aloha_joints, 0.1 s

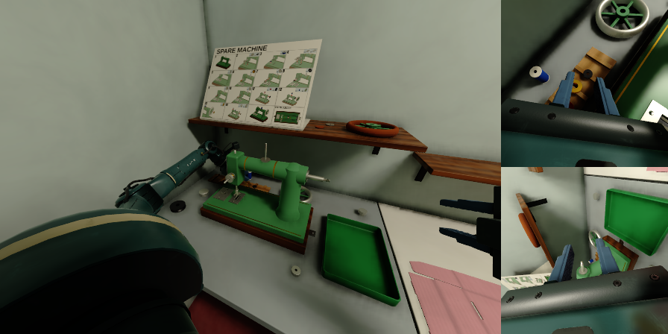R joints 66 29 -45 128 45 -87 -49, 475 -32 1065, 72 48 -50, -41 -29 -86, 37. L joints 34 65 -15 64 -82 68 -70, 551 539 882, 63 -37 -68, -66 -72 -22, 33. Torso joints 310. Base. Head 44 27. Camera 95 64 1267, 64 62 -46, 70 -72 0
[0.591, 1.137, -0.255, 1.117, -1.431, 1.187, -1.222, 0.30, 1.147, 0.509, -0.785, 2.231, 0.790, -1.513, -0.863, 0.33, 0.310, 0.000, 0.000, 0.000, 0.772, 0.480]

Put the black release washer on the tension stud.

[0.803, 1.054, -0.394, 0.994, -1.557, 1.315, -1.119, 0.30, 1.146, 0.510, -0.784, 2.231, 0.791, -1.512, -0.863, 0.33, 0.310, 0.000, 0.000, 0.000, 0.771, 0.480]
